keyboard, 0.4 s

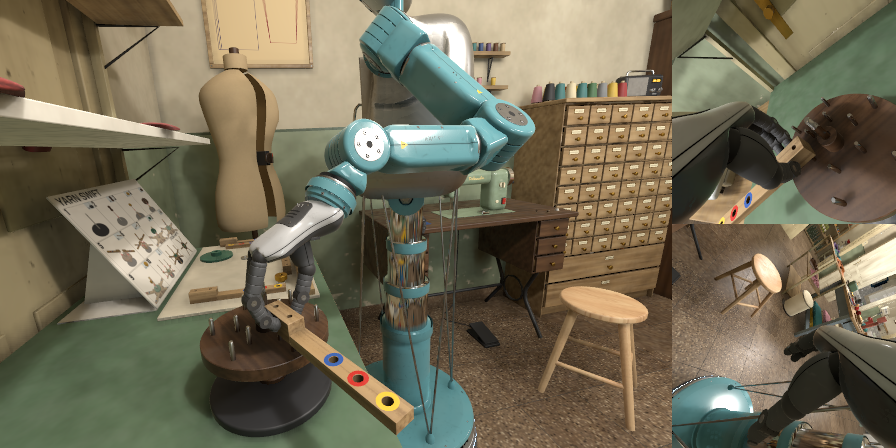R 262 329 1196, -9 96 -27, 98 4 -19, 96, tips 15 -12 123, 21 106 124, 4 106 125. L -73 191 344, -4 99 -10, 78 9 62, 17, tips 15 -33 123, 23 -64 125, 6 -64 125. Base. Camera 329, -1 24 97, 100 5 0

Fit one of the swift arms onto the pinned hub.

L> f3 x15
